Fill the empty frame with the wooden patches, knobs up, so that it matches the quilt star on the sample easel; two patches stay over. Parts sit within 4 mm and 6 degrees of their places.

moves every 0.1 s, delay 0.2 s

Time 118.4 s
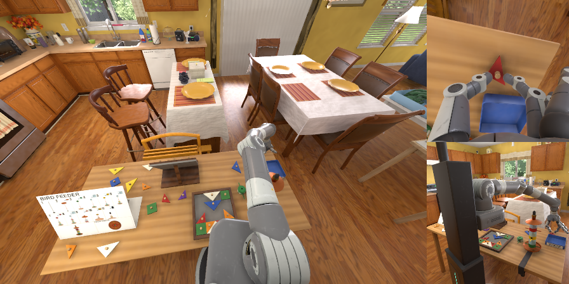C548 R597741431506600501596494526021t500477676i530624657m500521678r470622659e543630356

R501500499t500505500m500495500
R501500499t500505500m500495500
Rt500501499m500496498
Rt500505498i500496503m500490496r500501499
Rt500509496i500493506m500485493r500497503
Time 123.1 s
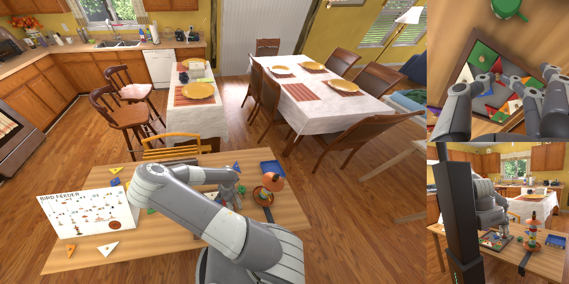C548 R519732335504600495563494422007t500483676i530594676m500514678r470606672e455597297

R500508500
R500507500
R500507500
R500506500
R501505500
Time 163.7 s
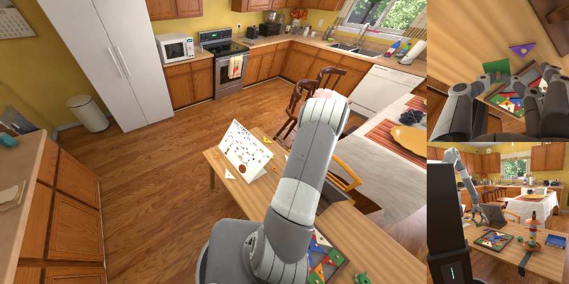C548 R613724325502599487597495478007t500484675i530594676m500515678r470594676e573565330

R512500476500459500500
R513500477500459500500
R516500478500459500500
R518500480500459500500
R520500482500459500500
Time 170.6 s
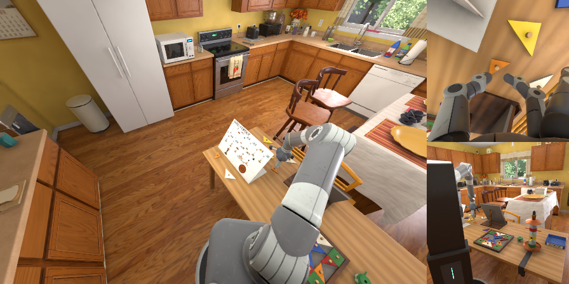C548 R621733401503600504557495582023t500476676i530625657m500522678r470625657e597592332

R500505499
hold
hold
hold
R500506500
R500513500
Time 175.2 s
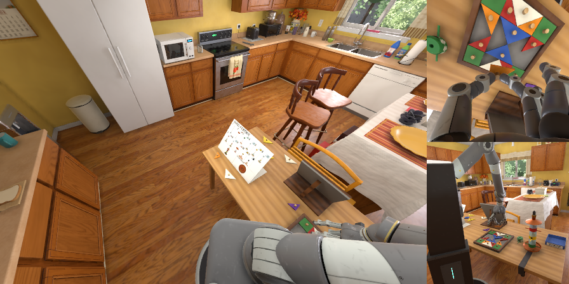C548 R651717276494600505422493563007t500483676i530594676m500513678r470595676e615562244

R502526500
R500515501
R499505500500500499500
hold
hold
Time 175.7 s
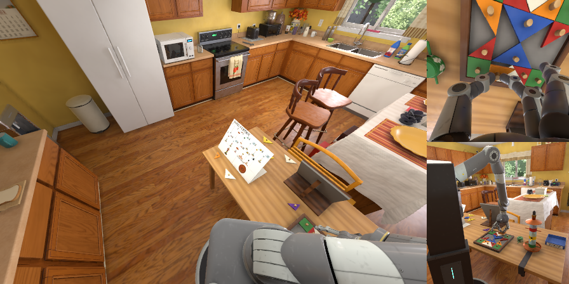C548 R655734272495600504434494575007t500483676i530594676m500513678r470595676e624575246

R500500501
hold
R500501500
R500506501
R500512501499501500500
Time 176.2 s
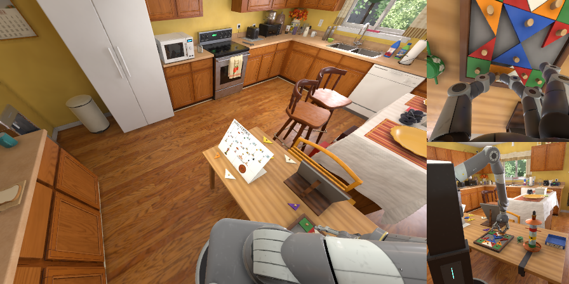C548 R655734272496600504434494575007t500483676i530594676m500513678r470595676e624575247

R499512501
R500509501
R500507500
R500506500
R500505500
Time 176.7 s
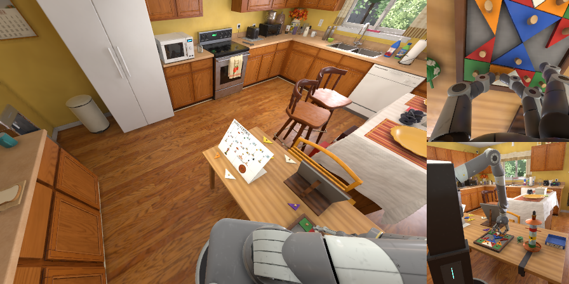C548 R655739273496600504435494576007t500483676i530594676m500513678r470595676e626579249

R500505500
hold
hold
hold
Rt500508497m500487495
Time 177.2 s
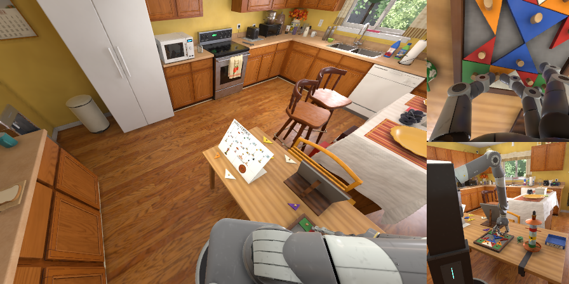C548 R655742273496600504435495576007t500483676i530594676m500513678r470595676e628581250

Rt500503499m500496498
Rt500499500m500501500
Rt500498500m500502500
Rt500496500m500503500
Rt500496500m500503500
Rm500503500
Rt500499500i500514493m500503500r500514493
Ri500520489r500517491
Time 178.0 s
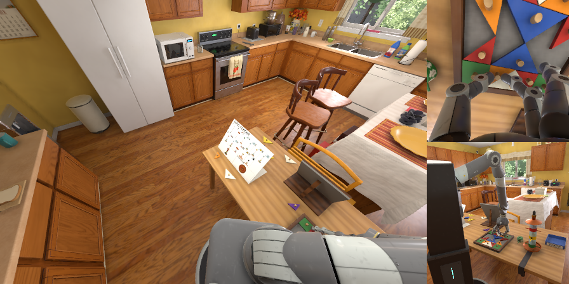C548 R655742273496600504435495576013t500480676i530594676m500517679r470595676e628581250

Ri500519489r500517490
R500499500t500498500i500514490m500503499r500513491
R500495500i500510492r500512491
R499490500t500498500i500508493m500502500r500510492
R498484502500499500500i500506495
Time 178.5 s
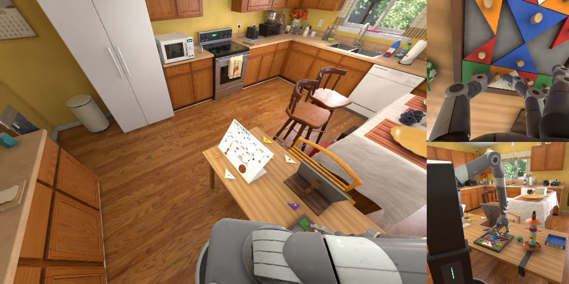C548 R655742273496600504435495576019t500478676i530615665m500520678r470614666e628581250

R495481507r500503497
R486485517500498500500r500502498
R478491528500496500500
R468496539500494500500
R461499547500493500500
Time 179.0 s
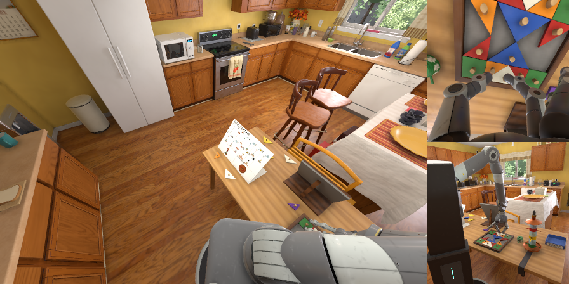C548 R652734277496600504433495574023t500476676i530624657m500522678r470623658e624574252

R456499551500493500500
R454500552500493500500i500501500
R454500551500493501500
R454500550500492501500
R452500548500492500500
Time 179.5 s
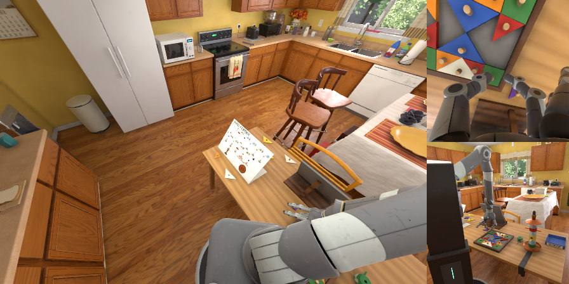C548 R630733302496600503424495565023t500476676i530625657m500522678r470624657e619568279

R451500548500492500500
R450500548500493500500
R450500547500493500500
R449499546501492500500
R448499545501492501500
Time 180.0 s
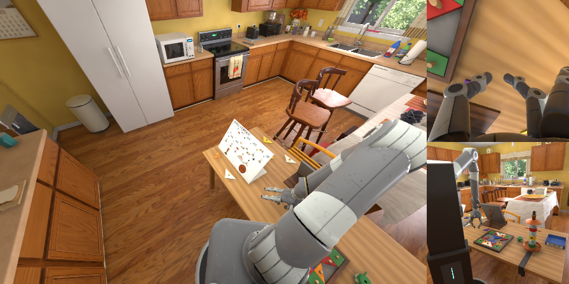C548 R604733329495600502416495554023t500476676i530624658m500522678r470624657e603567309

R448500544500492501500
R448500544500492500500
R447500543501493500500
R445500542501493500500
R446500541500492500500
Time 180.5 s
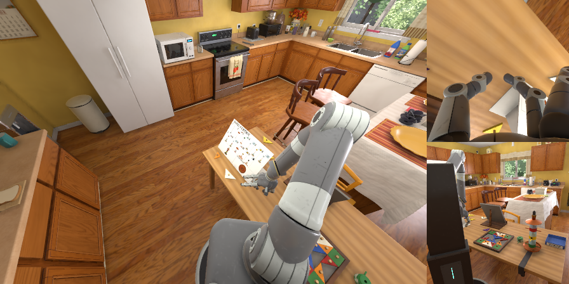C548 R578733351495600502410494542023t500476676i530624658m500522678r470624657e581568328

R445500540500492500500
R445501538501493501500
R447502536501493501500
R456506530500494500500
R465509523500495500500
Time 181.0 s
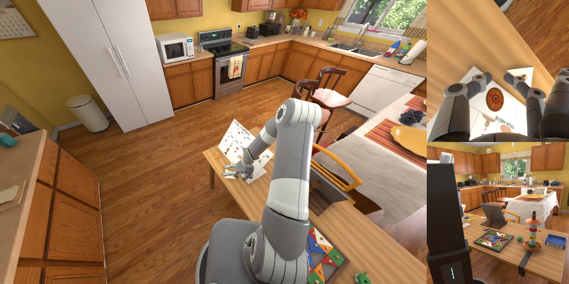C548 R545733376494600502404494528023t500476676i530624658m500522678r470624657e561573339

R479510513
R490508506501499500500
R497504502
hold
hold
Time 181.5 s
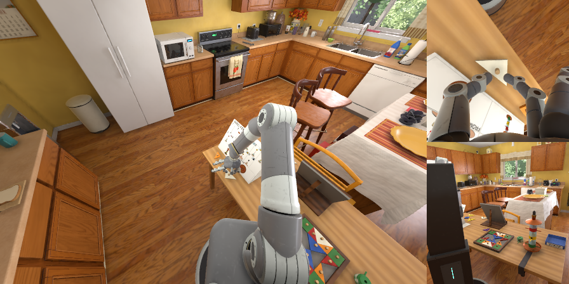C548 R529738387495600501402495521023t500476676i530624658m500522678r470624657e551580346

R501500500
hold
hold
R500507500
R501513500
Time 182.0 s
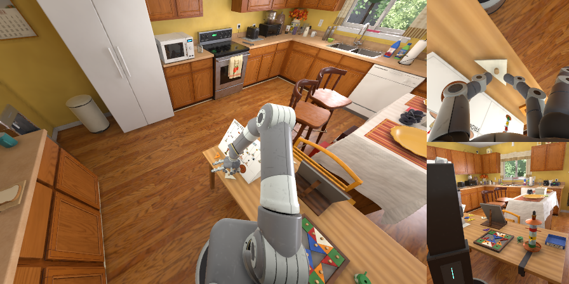C548 R529738387494600501402494521023t500476676i530624658m500522678r470624657e551581346

R501513500
R500510500t500504500m500495500
R500507499t500505500m500494500
R500504500t500505500m500494500
Rt500505500m500494500
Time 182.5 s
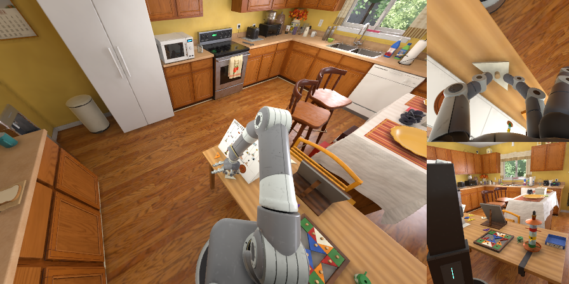C548 R529744387494600501402494521019t500478676i530624658m500520678r470624657e550585348

Rt500505500m500494500
Rt500505500m500494500
Rt500503499m500495498
Rt500506497i500498502m500489495r500495505
Rt500510495i500493506m500483491r500493506
Ri500490508r500493506
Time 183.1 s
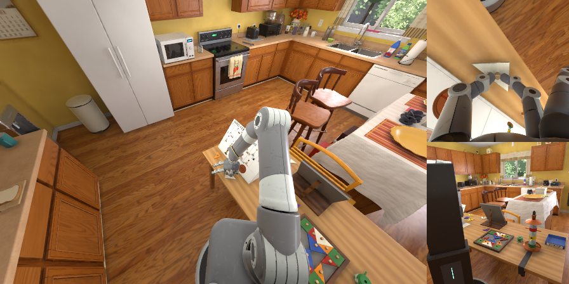C548 R529744387495600501402494521009t500482677i530624658m500515679r470624657e550586348

R500495500t500511496i500490508m500483493r500492506
R500489499i500492506r500492506
R502482498500499500500i500493505r500492506
R505478494500497501500i500496503r500492505
R512479486500494501500r500492505
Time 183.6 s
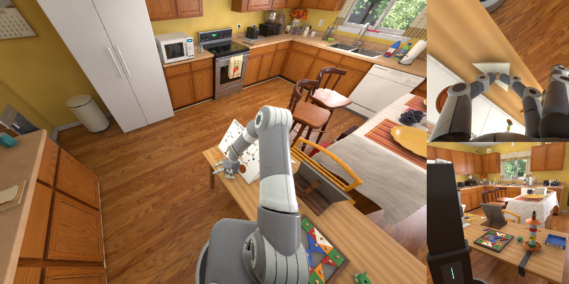C548 R529741387495600501402494520007t500483676i530612668m500514678r470613667e550584347

R521484475500490500500
R532492466500486500500i500499501r500494503
R541498460499482500500
R548500459499480500500
R551500459500480500500r500496502
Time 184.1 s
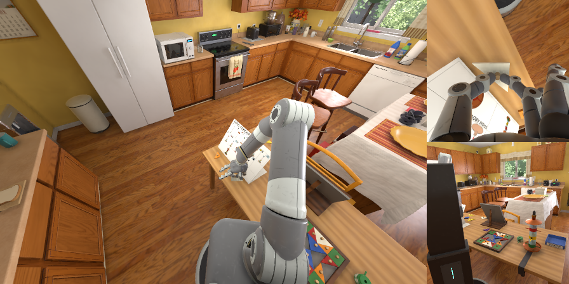C548 R541733374494600501400494502007t500483676i530608670m500514678r470602673e559573340

R552500460500480500500r500495502
R553500461499480500500
R554500463499480500500
R554500463500479500500
R553500461500480499500e536498470
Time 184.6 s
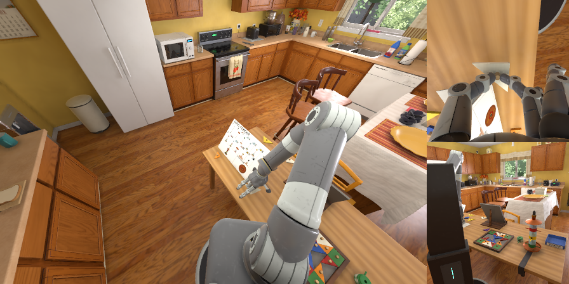C548 R566733354494600498406494467007t500483676i530608670m500514678r470596676e581569329

R552500459499480499500e535498467
R550500457499480500500e535499463
R548500455500480500500e532499460
R544500452500479500500
R540500448500479500500
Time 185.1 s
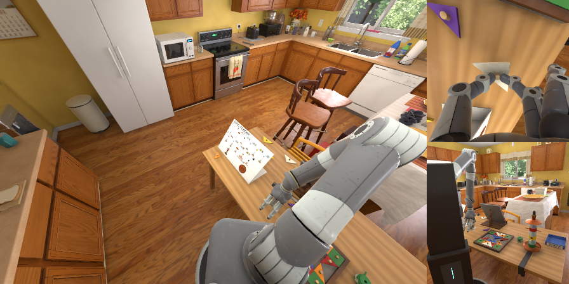C548 R598733329495600496429493430007t500483676i530608670m500514678r470595676e603569310

R534500446500480499500
R528500446500481499500
R519500454499485500500
R513502464499489500500
R507503478500493500500
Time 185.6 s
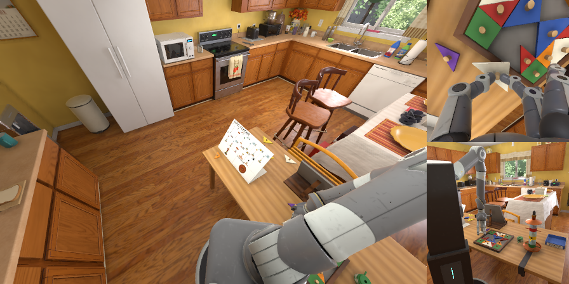C548 R615733303497600495458494409007t500483676i530608670m500514678r470595676e615567288

R502502490500496500500
R501500496499499499500
R500500499
hold
R500500500
